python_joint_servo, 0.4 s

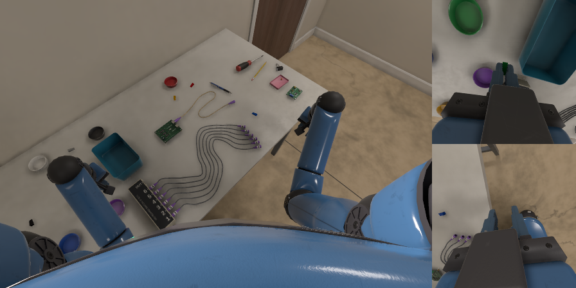R joints 26 12 104 0 -104 22, 494 -413 99, 18 -9 -98, -74 -67 -8, 30. L joints 31 -9 127 -1 -109 18, 347 377 92, 13 9 -99, 75 -66 4, 9. Torso joints 695. Base. Head -6 62. Camera 94 -7 802, 47 -5 -88, -10 -99 0
right.servo_j([0.446, 0.207, 1.815, 0.002, -1.817, 0.392])
right.gripper.move(0.030)
left.servo_j([0.537, -0.159, 2.221, -0.010, -1.901, 0.313])
left.gripper.move(0.009)
torso.move(0.695)
base.move(0.000, 0.000, 0.000)
head.move(-0.104, 1.082)

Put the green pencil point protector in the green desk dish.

left.servo_j([0.781, -0.012, 2.006, 0.000, -1.896, 0.052])
left.gripper.move(0.000)
head.move(-0.101, 1.082)
